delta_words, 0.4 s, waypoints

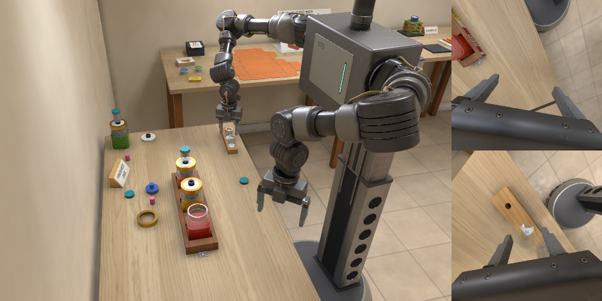R 26 912 1474, 0 100 0, 98 0 -22, 60. L 162 740 769, 0 100 0, 89 0 -46, 110. Base. Camera 1832, 1 57 82, 100 -1 0

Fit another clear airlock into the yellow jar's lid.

R down 6 cw 2 close 32 L right 0 tipaway 0 B501500500
